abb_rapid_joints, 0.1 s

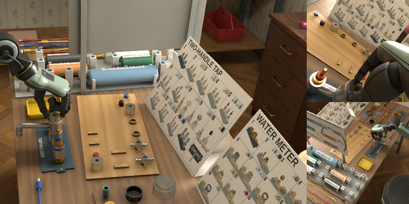R joints -22 -12 128 -9 -80 13, 455 141 134, 0 0 -100, 99 14 0, 13, tips 21 34 149, 21 79 150, 8 53 86, -13 48 76. Torso joints 757. Base. Camera 620 -978 929, 10 83 -55, 99 -6 9
MoveAbsJ [-22.3,-11.7,128.2,-8.9,-80.4,13.0], vmax, fine, tool0;
g_MoveTo 13.3;
Set_thumb [21.3,33.5,148.9];
Set_index [20.5,79.3,149.8];
Set_middle [7.6,52.7,85.8];
Set_ring [-13.2,48.5,76.5];
Set_torso [756.9];
Set_base [0.0,0.0,0.0];

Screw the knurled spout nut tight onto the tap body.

MoveAbsJ [-23.0,-11.4,128.1,-10.6,-81.0,15.4], vmax, fine, tool0;
g_MoveTo 0.2;
Set_thumb [22.3,64.5,137.9];
Set_index [25.5,52.3,139.8];
Set_middle [7.6,52.7,81.8];
Set_ring [-13.2,48.5,74.0];
Set_base [-0.1,0.0,0.0];
